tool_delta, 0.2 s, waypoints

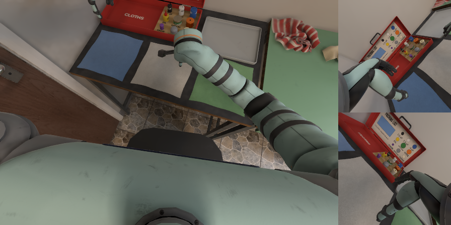R 50 447 399, -2 99 14, 20 -14 97, 81, tips 13 -10 103, 18 89 104, 3 90 105. L -215 300 453, 0 100 0, -36 0 -93, 54, tips 13 -6 104, 18 -73 106, 3 -72 105. Base. Head 8 66. Camera 549, -1 95 30, 100 1 0

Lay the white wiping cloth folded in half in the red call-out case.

R492487507509496508500t500500500i500500500m500500500 L500500500500500500501t500500500i500500500m500500500 B500500500
